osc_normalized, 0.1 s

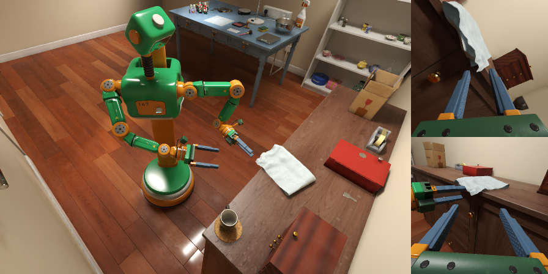R 349 302 829, 9 99 -11, 100 -9 0, 80. L 295 472 801, 81 58 -6, 29 -31 90, 36. Camera 908 200 1554, -69 6 -72, 4 100 5

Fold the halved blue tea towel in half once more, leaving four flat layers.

[0.000, 0.000, 0.000, 0.000, 0.000, 0.000, -1.00, -0.003, 0.003, -0.007, 0.071, 0.057, -0.051, 0.19]
